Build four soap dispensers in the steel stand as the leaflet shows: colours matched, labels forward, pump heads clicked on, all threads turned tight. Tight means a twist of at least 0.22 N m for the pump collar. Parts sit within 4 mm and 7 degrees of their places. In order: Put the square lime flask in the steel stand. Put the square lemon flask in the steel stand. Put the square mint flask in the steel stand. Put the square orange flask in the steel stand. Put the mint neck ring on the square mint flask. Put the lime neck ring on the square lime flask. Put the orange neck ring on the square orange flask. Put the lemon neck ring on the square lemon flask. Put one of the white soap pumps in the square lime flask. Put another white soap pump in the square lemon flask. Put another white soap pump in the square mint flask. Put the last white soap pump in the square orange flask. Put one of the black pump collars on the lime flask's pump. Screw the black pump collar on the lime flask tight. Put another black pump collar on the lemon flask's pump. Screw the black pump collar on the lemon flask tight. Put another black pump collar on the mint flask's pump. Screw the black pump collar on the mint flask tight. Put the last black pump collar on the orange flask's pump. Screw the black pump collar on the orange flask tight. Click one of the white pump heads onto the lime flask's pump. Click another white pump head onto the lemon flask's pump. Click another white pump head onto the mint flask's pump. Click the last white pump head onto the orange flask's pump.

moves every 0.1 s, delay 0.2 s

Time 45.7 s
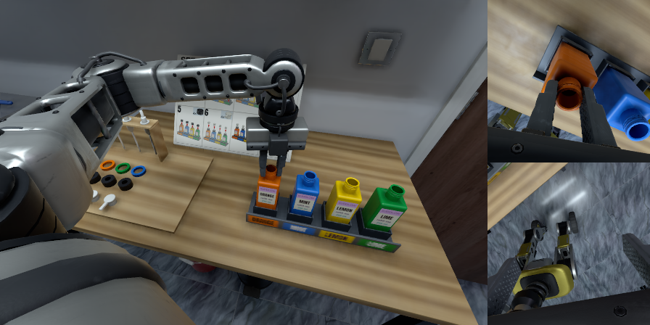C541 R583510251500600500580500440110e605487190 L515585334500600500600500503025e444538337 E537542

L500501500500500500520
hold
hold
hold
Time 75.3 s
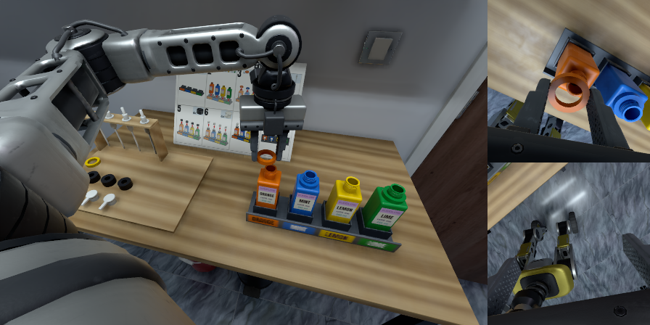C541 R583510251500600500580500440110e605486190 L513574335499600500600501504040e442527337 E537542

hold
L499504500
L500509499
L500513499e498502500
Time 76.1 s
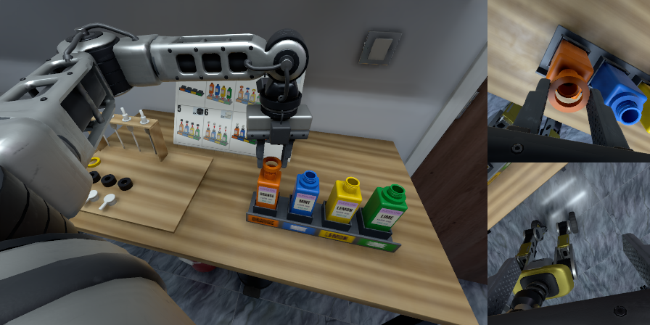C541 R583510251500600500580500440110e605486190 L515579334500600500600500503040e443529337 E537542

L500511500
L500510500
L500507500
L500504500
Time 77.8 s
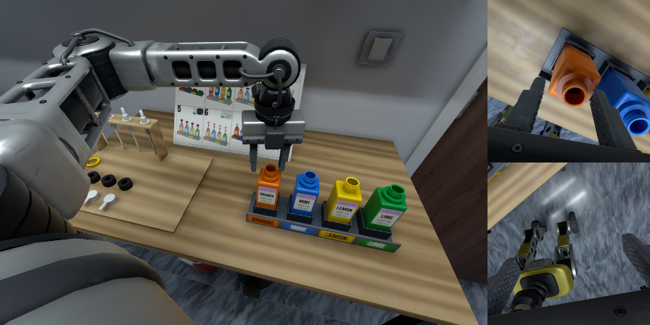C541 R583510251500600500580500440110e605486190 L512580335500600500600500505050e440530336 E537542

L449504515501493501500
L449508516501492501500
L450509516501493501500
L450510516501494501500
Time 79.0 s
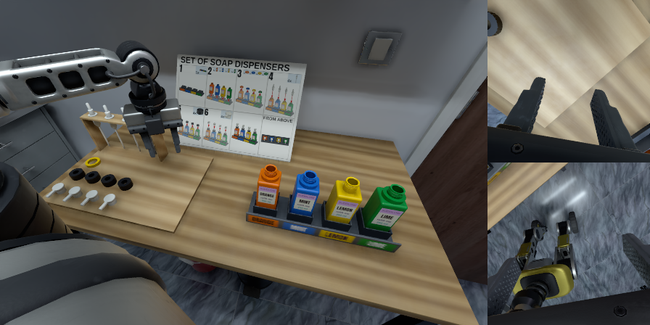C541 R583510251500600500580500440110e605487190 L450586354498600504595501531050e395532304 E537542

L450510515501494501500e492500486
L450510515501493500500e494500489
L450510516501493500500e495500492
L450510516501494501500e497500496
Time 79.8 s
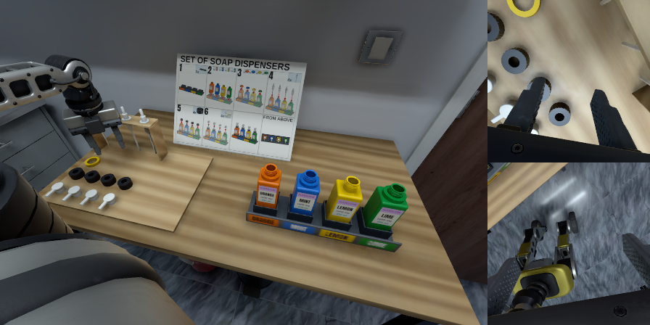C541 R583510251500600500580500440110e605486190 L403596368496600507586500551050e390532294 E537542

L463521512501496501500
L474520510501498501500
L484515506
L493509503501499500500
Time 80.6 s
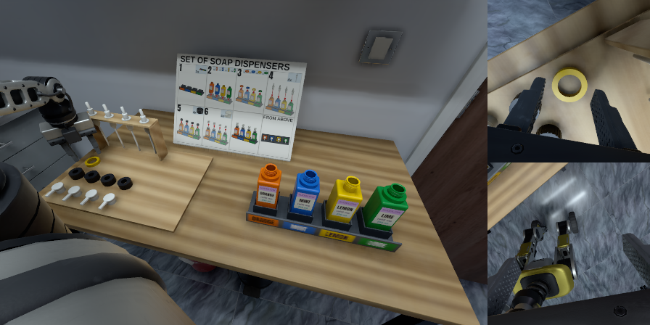C541 R583510251500600500580500440110e605486190 L378608375494599509580500560050e394533302 E537542

L500503500
L500507500
L501511501
L501514501
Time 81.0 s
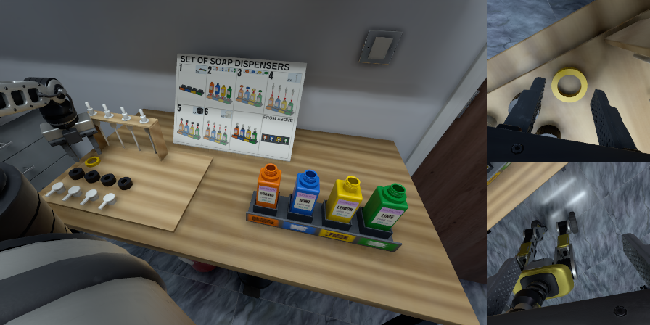C541 R583510251500600500580500440110e605486190 L378608375494599509580500560050e394533302 E537542

L500512500
L500508499
hold
L500501500
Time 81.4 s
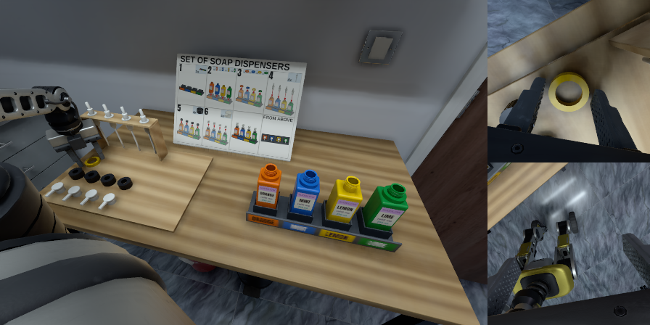C541 R583510251500600500580500440110e605486190 L379614376494599509580500560050e395534304 E537542

L500500500500500500479
L500500500
hold
hold
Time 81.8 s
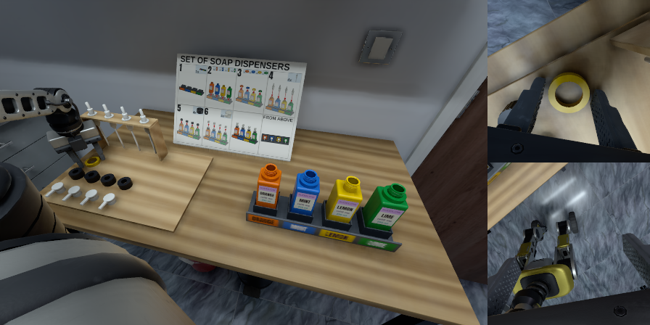C541 R583510251500600500580500440110e605486190 L379614375494599509580500560040e395534305 E537542

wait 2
L501494500
L502487500
L506478498499501500500
L512471497
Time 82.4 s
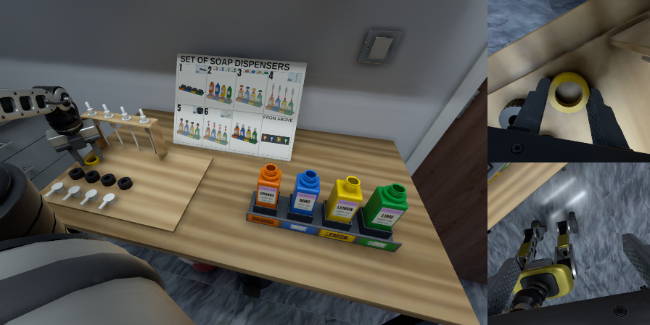C541 R583510251500600500580500440110e605486190 L379613375494599509580500560040e395533304 E537542

L522471494500501500500
Re501500500 L532476490500502500500e491501483
L541482487500504500500
L547486486500505500500
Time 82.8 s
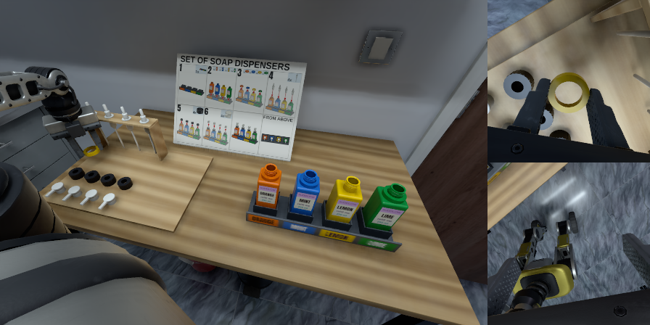C541 R583510251500600500580500440110e605487190 L386601373494599509581500558040e392532299 E537542

L549489486499506500500
L550490486499506499500
L550491485499505499500
L550491485500505499500e501502505
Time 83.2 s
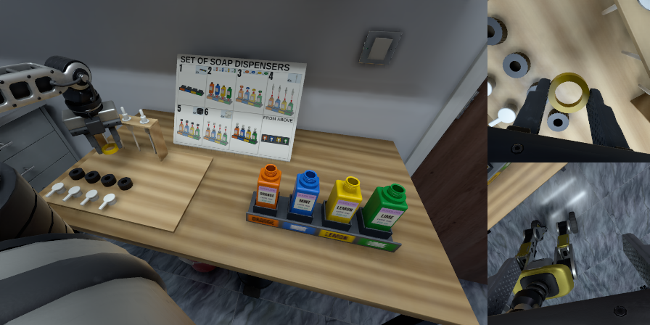C541 R583510251500600500580500440110e605487190 L407595368494599509586500552040e389532294 E537542

L550490486500505499500e504503509
L550490486499505500500e507501514
L550490486499505500500e509499517
L550490486500505499500e511499520
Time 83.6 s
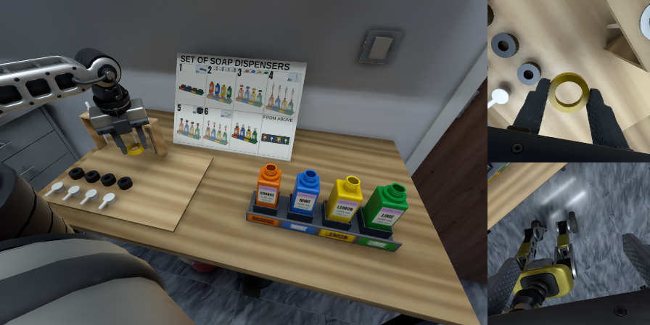C541 R583509251500600500580500440110e605487190 L429590361495599510589500545040e390532296 E537542

L550490486500505499500e514499522
L549490485499505500500
L549490486499505500500
L549490486500505500500
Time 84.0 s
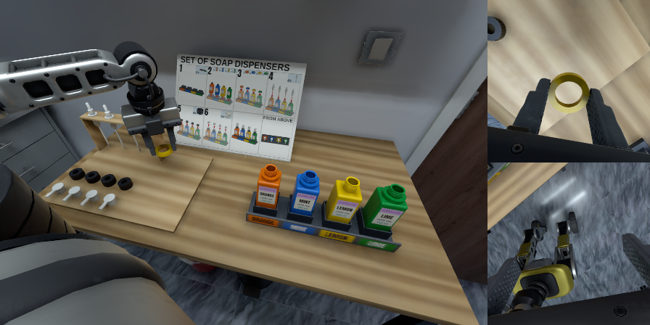C541 R583510251500600500580500440110e605487190 L451586355496599510592500538040e395532305 E537542

L550490485500505500500
L550490485500505499500
Re500500500 L549490486500505499500e535494528
L549490486500505500500e538492527
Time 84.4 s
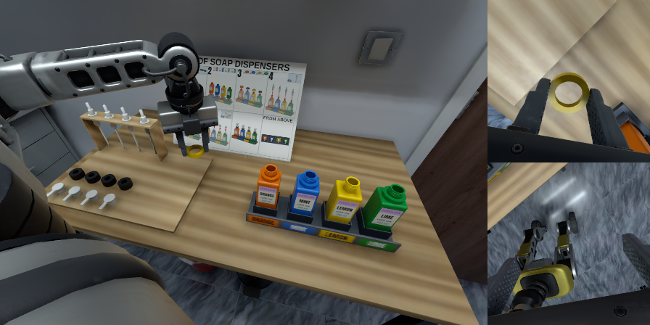C541 R583510251500600500580500440110e605487190 L471582349496599510595500532040e406532318 E537542

L549490486500505500500e542492525
L550492486500505499500
L550493486500505499500
L550495485500505500500
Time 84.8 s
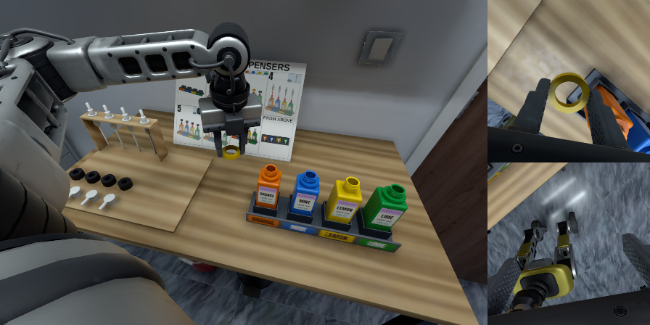C541 R583510251500600500580500440110e605487190 L493577343497599510597500525040e423529330 E537542

L550496485500505500500
L550498485500505499500
L551499485500505499500
L551499486500505500500e550495500
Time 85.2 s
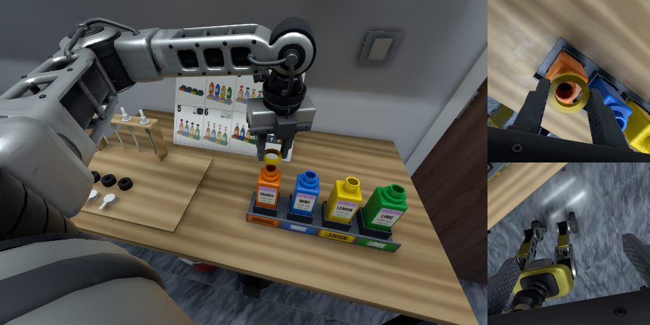C541 R583510251500600500580500440110e605487190 L518575336498599511599501516040e445527337 E537542

L550499486500505500500e549495496
L549499486500505499500e549496492
L545500487500505499500
L539499489500504499500
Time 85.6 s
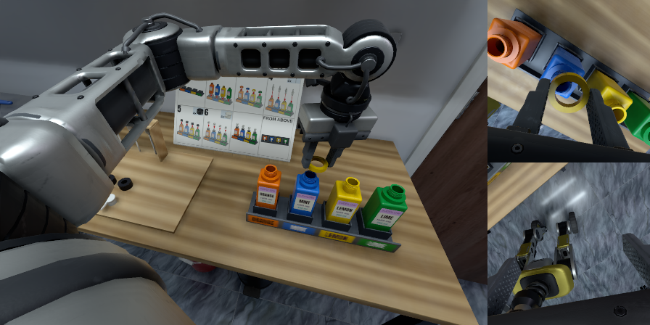C541 R583510251500600500580500440110e605487190 L538574330498599510600501510040e468525337 E537542

L527499492500503499500
L516500495
L507500498
hold
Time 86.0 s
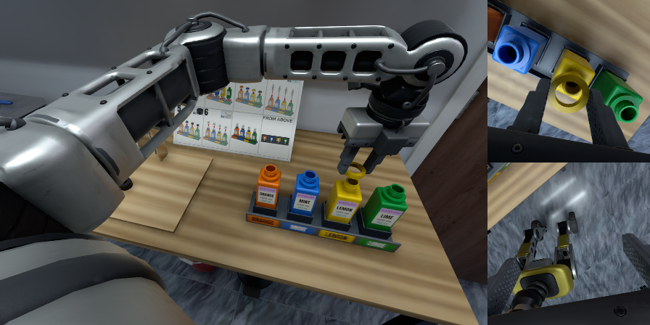C541 R583510251500600500580500440110e605487190 L555574325500599510600500503040e484525333 E537542

hold
L500504500
L500509500
L500513500
L500514500
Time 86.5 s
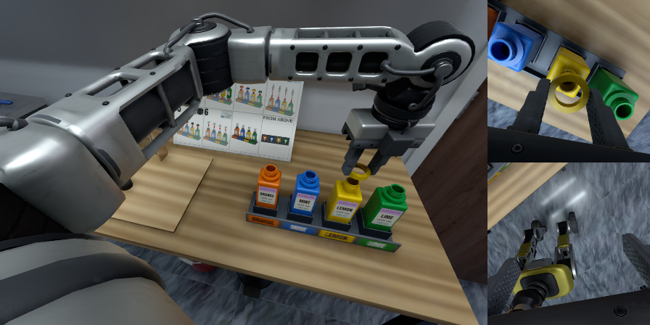C541 R583510251500600500580500440110e605487190 L557575325500599510600500503040e486525332 E537542

L500513500
L500512500
L500511500
L500510500
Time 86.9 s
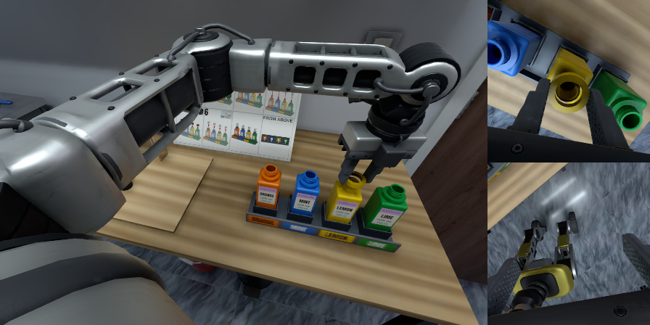C541 R583510251500600500580500440110e605487190 L557580325500599510600500503040e486528333 E537542

L500509500
L500508500
L500505500
hold
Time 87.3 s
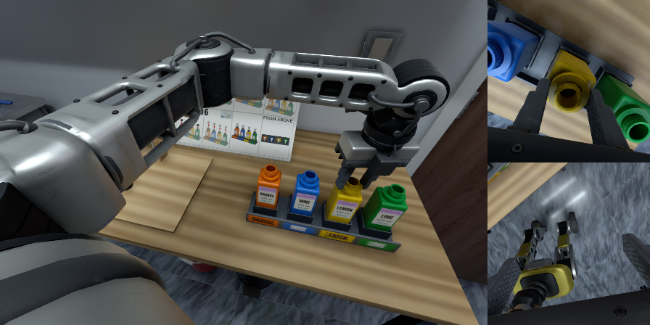C541 R583510251500600500580500440110e605487190 L557585325500599510600500503040e486530333 E537542

hold
L500501500500500500510
hold
hold
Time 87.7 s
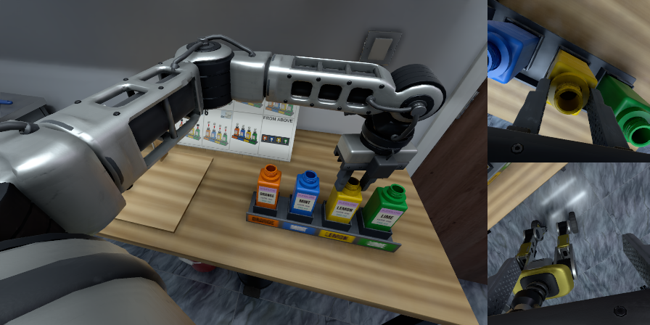C541 R583510251500600500580500440110e605487190 L557586325500599510600500503040e486531333 E537542

hold
L500496500
L500491500
L495485502
L488479505501500500500
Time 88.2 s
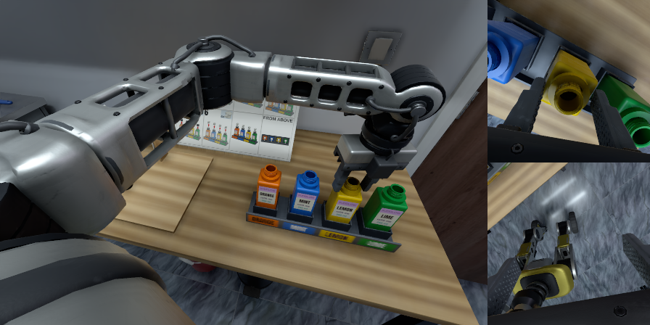C541 R583510251500600500580500440110e605487190 L557586325500599510600500504050e486531333 E537542

L477479511
L465485517502499501500
L457491521502499501500
L454494522502499500500
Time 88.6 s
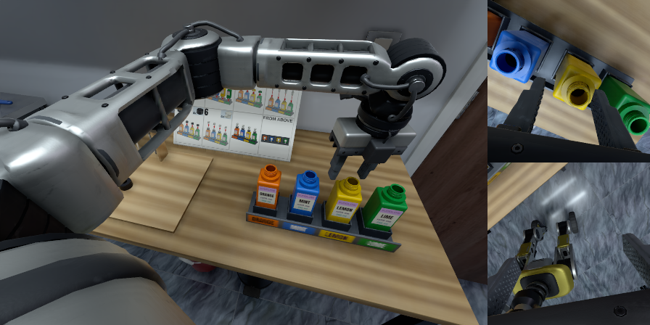C541 R583510251500600500580500440110e605487190 L551578327500599511600499503050e480527335 E537542

L453496522502499500500
L453496522503499501500
L453497522503499501482
L454497522502499501500
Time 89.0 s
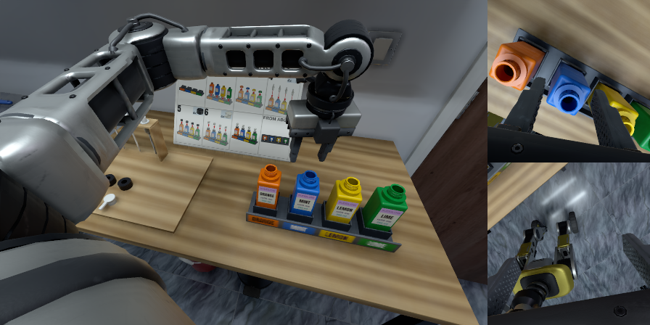C541 R583510251500600500580500440110e605487190 L534575335500599514600499505050e460526338 E537542

L453497523502499501500
L453497523503499501500
L453497522503499501500
L453497522502499500500
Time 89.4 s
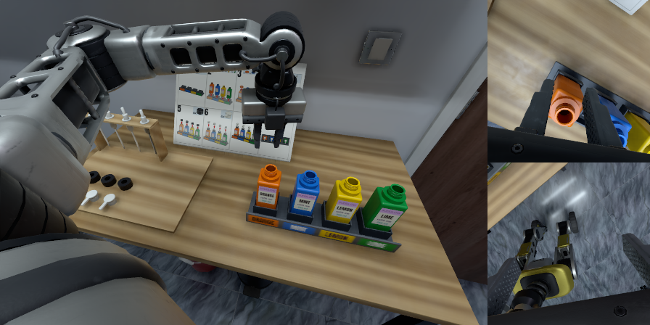C541 R583510251500600500580500440110e605487190 L510573346499598519600500506032e439527336 E537542

L453497522502499500500
L454498522503499501500
L454498523503499501500
L453497523503499501500
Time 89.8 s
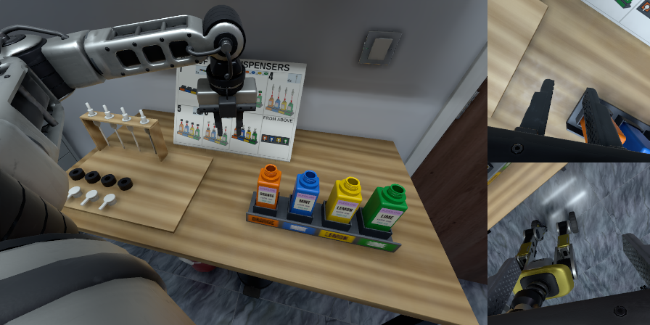C541 R583510251500600500580500440110e606487190 L489572356499597523600500508032e420528328 E537542

L453497522502499500500
L453497522502499500500
L453497522503499501500
L453497522503499501500
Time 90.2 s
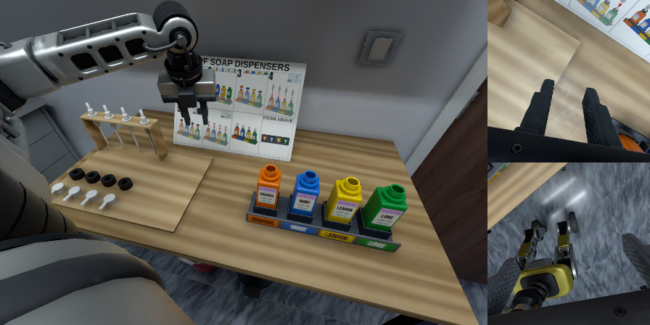C541 R583510251500600500580500440110e605487190 L468571366498596527600500509032e407530318 E537542

L453497522503498500500
L453497523504498500500
L456498521
Re500500501 L461500518502499501500e494505492
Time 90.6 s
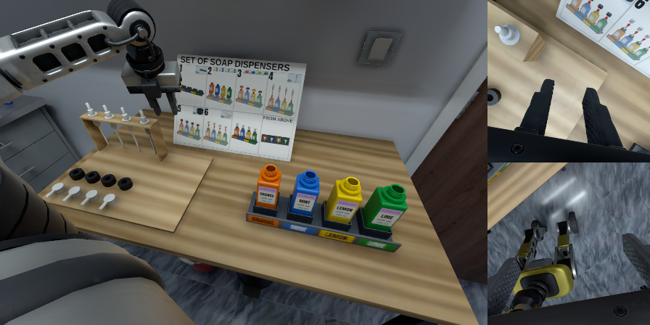C541 R583510251500600500580500440110e605487190 L447569376497595530599500511032e398531309 E537542

L470501515
L481500510501500500500
L489501505
hold
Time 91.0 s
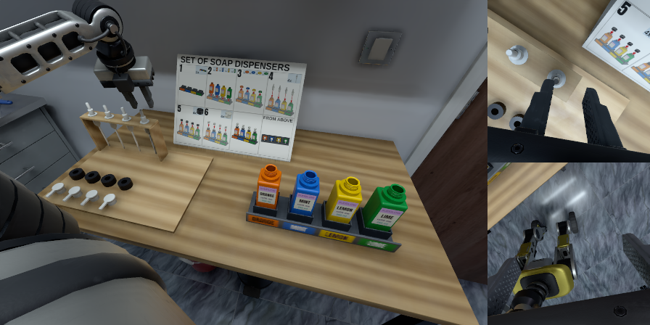C541 R583510251500600500580500440110e606487190 L430569384496594533599500512032e396533305 E537542

hold
hold
hold
L501503499
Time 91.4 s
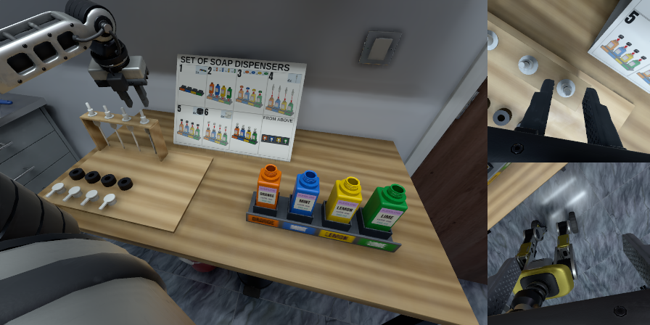C541 R583510251500600500580500440110e606487190 L427569385496594534599500512032e395533305 E537542

L501507499
L500512499
L500515500
L500517500
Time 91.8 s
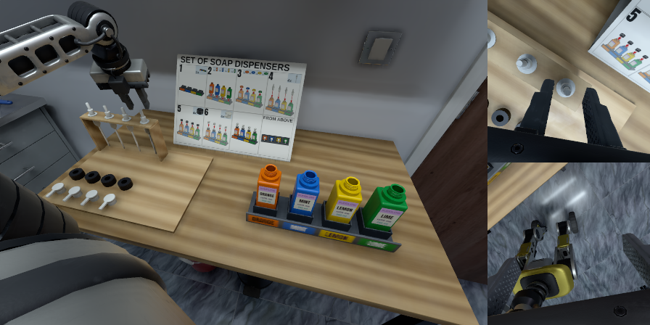C541 R583510251500600500580500440110e606487190 L427571385496594534599500512032e395533305 E537542

L500517500
L500514500
L500510499
L500505500
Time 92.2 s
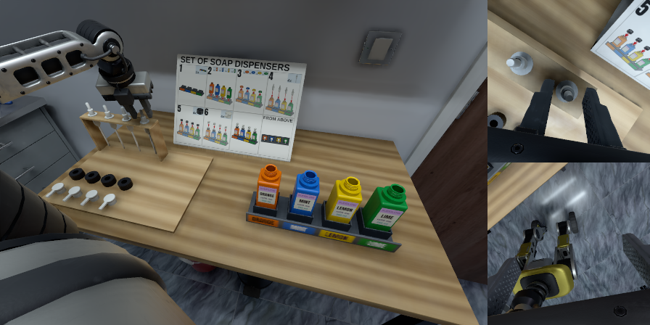C541 R583510251500600500580500440110e606487190 L427578385496594534599500512032e395533304 E537542

hold
L500500500
L500500500500500500468
hold
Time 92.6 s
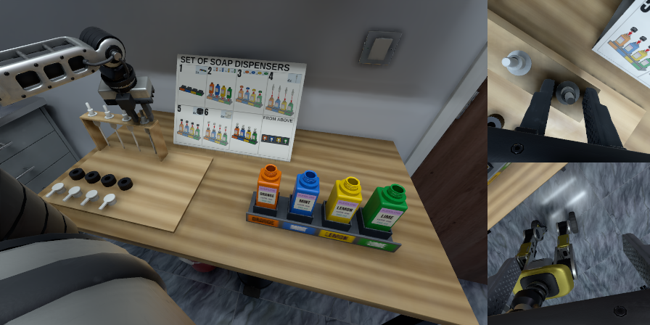C541 R583510251500600500580500440110e606487190 L427581385496594534599500512032e394533303 E537542

hold
hold
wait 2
L500494500
L500486500
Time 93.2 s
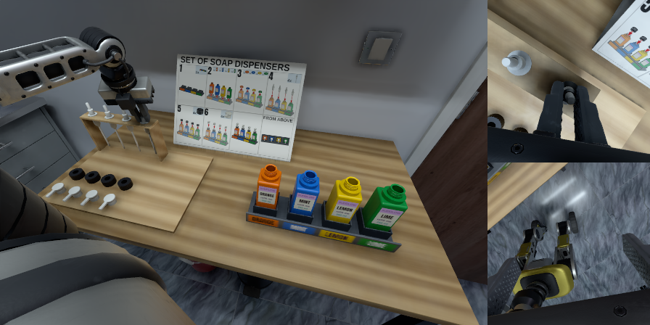C541 R583510251500600500580500440110e606487190 L427581385496594534599500512013e394533303 E537542

L500474500
L500463500
L500455500
L501451500
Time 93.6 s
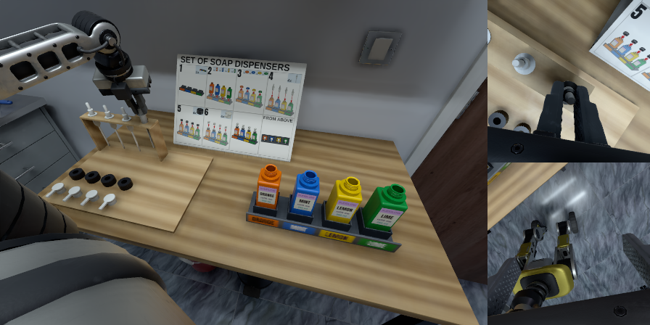C541 R583510251500600500580500440110e606487190 L427574385496594534599500512013e395533304 E537542

L502452499
L506457498
L516470493500502501500
L527483488500504501500
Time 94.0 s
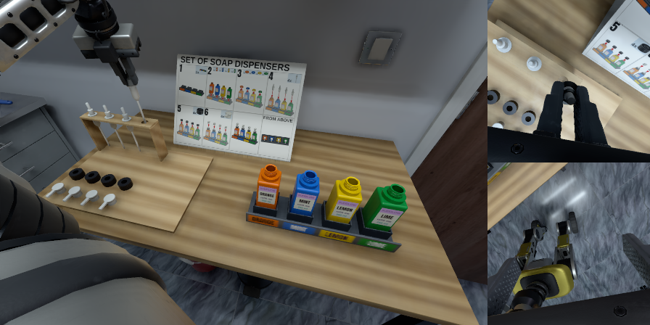C541 R583510251500600500580500440110e606487190 L428551385496594534599499512013e398531308 E537542

L538492484500506500500
L546497481500507499500
L549500479500508500500
L549500479500508500500
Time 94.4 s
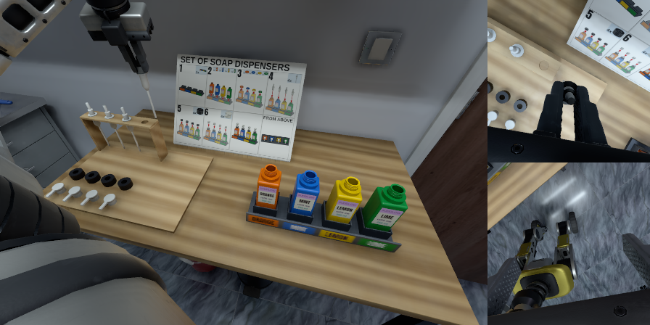C541 R583510251500600500580500440110e606487190 L441544379498594534600500505013e401529313 E537542

L549500479499507499500e515492512
L549500478499507499500
L549499478500508500500
L549500479500508500500
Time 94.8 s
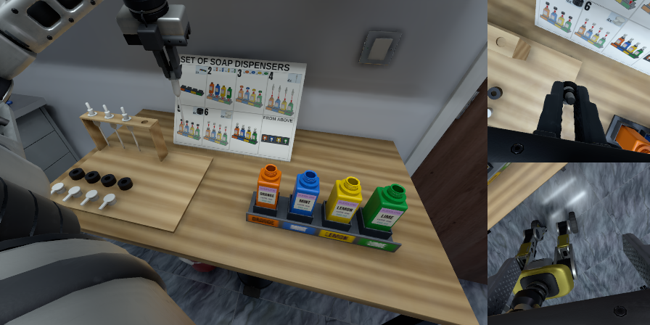C541 R583510251500600500580500440110e606487190 L463544369502594534600500494013e407527318 E537542

L549500479500508500500
L549500479500507500500
L549499479500507499500
L549499478500508499500e535489515
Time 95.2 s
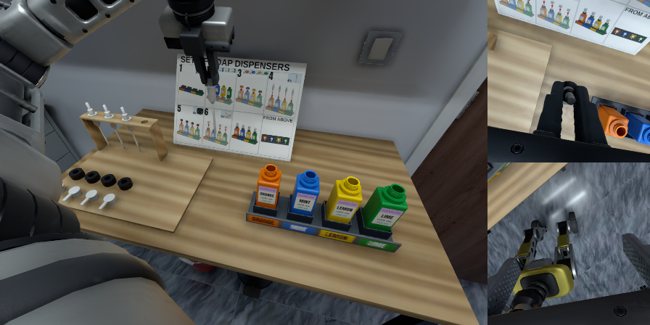C541 R583510251500600500580500440110e605487190 L485544360506594534598501482013e417523326 E537542

L549500478500508500500e536487513
L549500479500507500500
L549499479499507499500
L549499479499508499500
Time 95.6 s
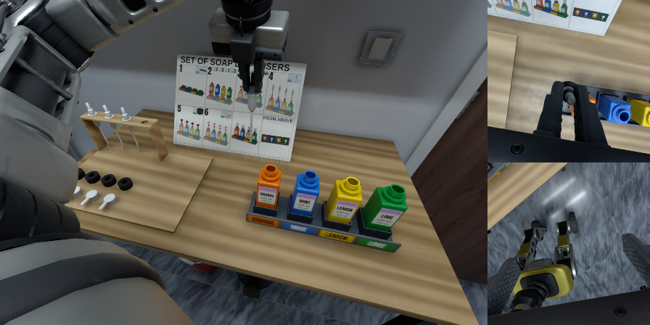C541 R583510251500600500580500440110e606487190 L507544350509594533596501471013e432519333 E537542

L549499479500509500500
L549500478501510500500
L549500478500508499500
L548500479500506499500
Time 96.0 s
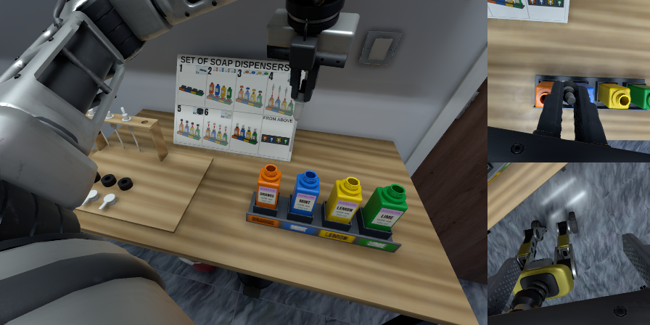C541 R583510251500600500580500440110e606487190 L529543341514594531591501459013e452515336 E537542

L548500479500506500500
L549500478500507500500
L549501478500507499500
L547502479501507499500
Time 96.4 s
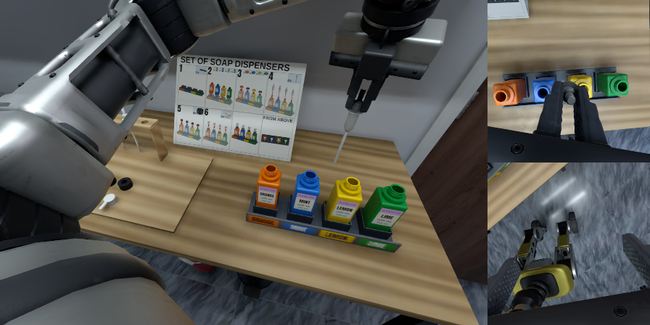C541 R583510251500600500580500440110e606487190 L551543332517594529586500450013e473512334 E537542

L543503481501507499500
L537502484500506499500
L526502489500504500500
L516501493500503500500
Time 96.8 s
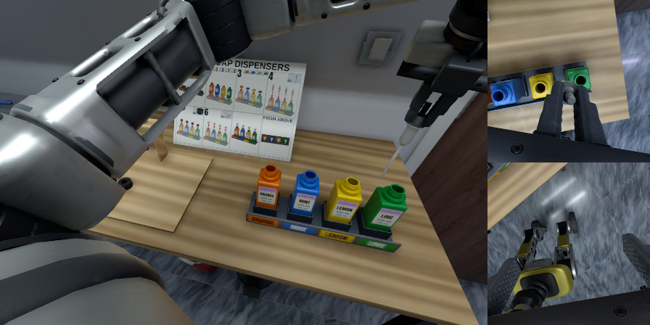C541 R583510251500600500580500440110e605487190 L571544323520594528581500441013e491511327 E537542

L507500497
hold
hold
L500506500501500499500
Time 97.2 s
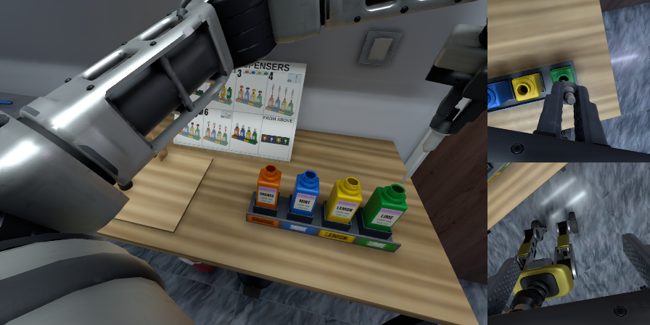C541 R583510251500600500580500440110e605487190 L577545320521594527579500438013e498511323 E537542

L501513500502500499500
L500522501
L500530501
L500536500
